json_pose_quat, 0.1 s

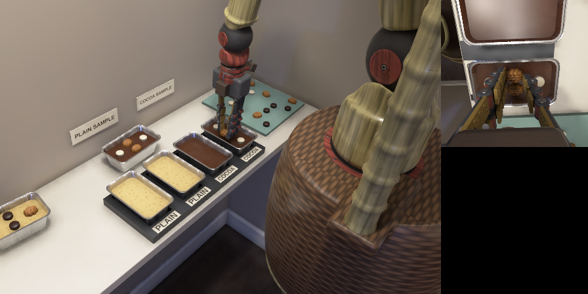R 452 -112 76, 0 0 -100, 100 0 0, 28. Base. Camera -101 669 796, 45 -62 -64, -77 -63 7
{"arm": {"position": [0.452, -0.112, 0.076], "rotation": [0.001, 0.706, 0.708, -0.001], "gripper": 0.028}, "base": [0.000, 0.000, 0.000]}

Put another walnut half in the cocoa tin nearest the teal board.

{"arm": {"position": [0.451, -0.112, 0.066], "rotation": [0.002, 0.707, 0.708, -0.001], "gripper": 0.026}}
